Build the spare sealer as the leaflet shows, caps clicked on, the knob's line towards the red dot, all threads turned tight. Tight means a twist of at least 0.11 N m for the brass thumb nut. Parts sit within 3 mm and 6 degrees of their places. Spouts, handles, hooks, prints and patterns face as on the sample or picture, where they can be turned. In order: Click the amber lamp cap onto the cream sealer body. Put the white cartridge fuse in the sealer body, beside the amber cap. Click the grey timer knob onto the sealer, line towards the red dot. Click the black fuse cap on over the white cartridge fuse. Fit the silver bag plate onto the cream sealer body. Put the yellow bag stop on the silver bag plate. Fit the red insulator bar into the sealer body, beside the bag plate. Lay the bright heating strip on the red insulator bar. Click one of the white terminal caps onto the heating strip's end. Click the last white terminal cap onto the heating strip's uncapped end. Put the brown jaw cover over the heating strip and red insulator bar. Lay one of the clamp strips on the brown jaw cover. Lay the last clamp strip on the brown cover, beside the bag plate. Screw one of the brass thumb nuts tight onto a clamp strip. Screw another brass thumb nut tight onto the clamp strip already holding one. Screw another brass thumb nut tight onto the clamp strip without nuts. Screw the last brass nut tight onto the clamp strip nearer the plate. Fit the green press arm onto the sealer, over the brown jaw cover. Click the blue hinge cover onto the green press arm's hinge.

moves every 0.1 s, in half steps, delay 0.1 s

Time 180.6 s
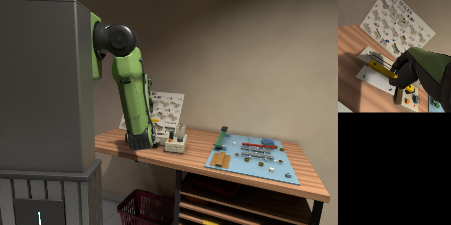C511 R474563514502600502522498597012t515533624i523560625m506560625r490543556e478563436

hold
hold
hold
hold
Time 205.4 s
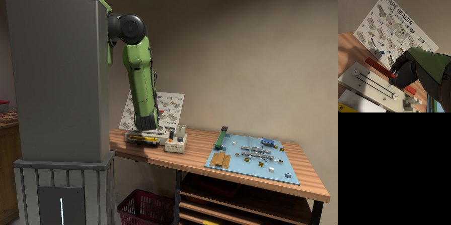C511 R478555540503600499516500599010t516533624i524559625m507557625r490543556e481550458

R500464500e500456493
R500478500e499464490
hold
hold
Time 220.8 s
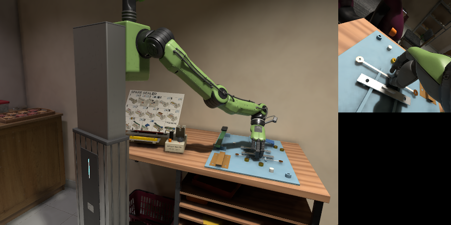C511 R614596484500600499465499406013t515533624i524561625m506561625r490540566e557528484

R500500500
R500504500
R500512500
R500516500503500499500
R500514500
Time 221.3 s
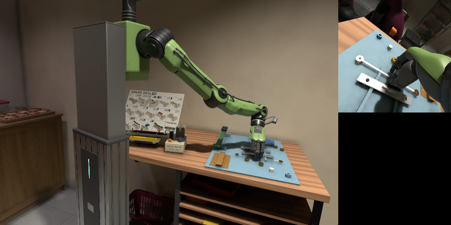C511 R614597484500600499465499406013t515533624i524561625m506561625r490540566e557528484

R500510500
hold
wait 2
R501500498t500506500i500496500m500495500
R502500497
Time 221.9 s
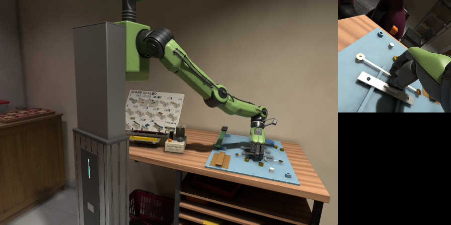C511 R614599484500600500465500406013t515533624i524561625m506561625r490540566e557528485

R502500497t500506500i500496500m500495500
Rt500505500i500496500m500495500
Rt500502500i500496501m500494500
Rt500503499i499500500m500499499
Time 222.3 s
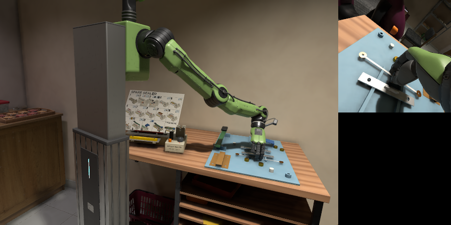C511 R615599484500600500465500406003t515538625i524557625m506555626r490540566e558527485

R500498500t500505498i499500499m500499498r500500499
R499478504497498501500r500500498
R500458507497492501500r500500497
R500458512498482499500
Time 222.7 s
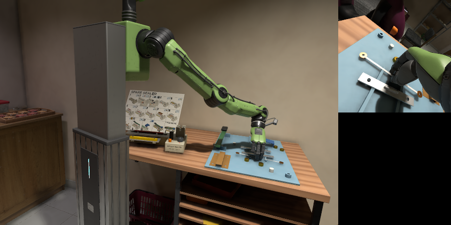C511 R615598484500600500465499406002t515539625i524557625m507555625r490540565e557528484

R496470514501474498500
R493480517504470498500
R491484518504468498500
R488488518504468498500
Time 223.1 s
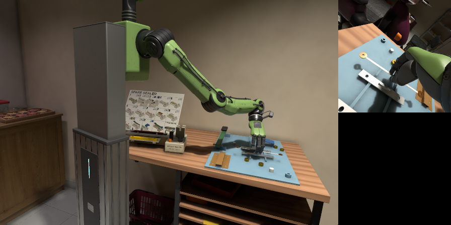C511 R614590487501600500481500402002t515539625i524557625m507555625r490540563e553532478

R485488519504468501500
R481488521504468501500
R480490523504468501500
R480492523504468501500
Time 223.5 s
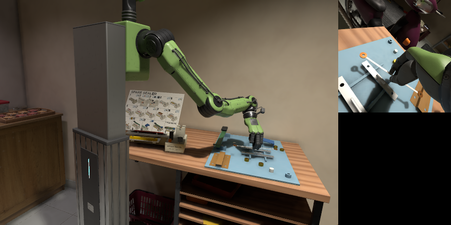C511 R611588491501600504504503400002t515539625i524557625m507555625r490540563e549537472

R480494523503468502500
R477494523503468502500
R476496525503468502500
R475496527503468502500
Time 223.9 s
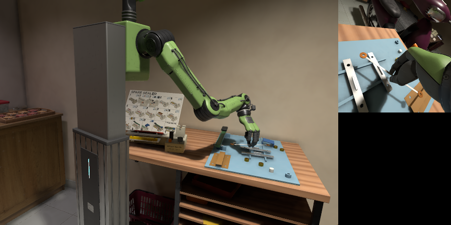C511 R607586495499600507527506404002t515539625i524557625m507555625r490540563e544540468

R475496527505470503500
R475496527504470501500
R475496527504468501500
R474496526503468502500
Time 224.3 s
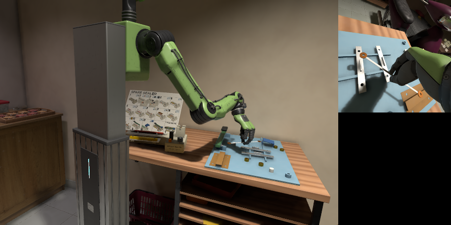C511 R602585501496600509548510413002t515539625i524557625m507555625r490540563e540543465

R472496527503468502500
R474496528503468502500
R474496528503468502500
R472494527503468502500
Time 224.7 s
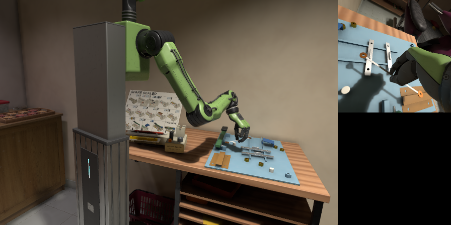C511 R596584506493599510566513426002t515539625i524557625m507555625r490540563e536545463

R471492529503468502500
R470492528504468501500
R470492528504468501500
R468492527502468501500
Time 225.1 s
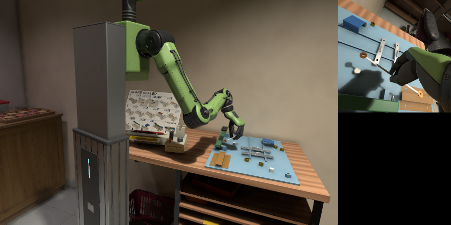C511 R590583512489599510581515444002t515539625i524557625m507555625r490540563e532547461

R468488527502468501500
R468490527503468499500
R468490527503468499500
R466488526503468499500
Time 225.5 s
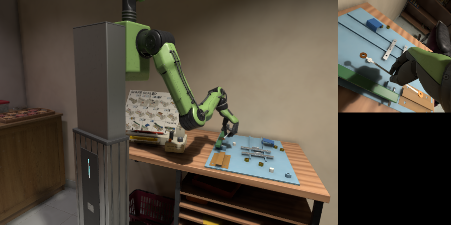C511 R584581517487599509592515464002t515539625i524557625m507555625r490540563e528549460

R464488526503468499500
R464488526504468498500
R465488527504468498500
R465490527504468498500
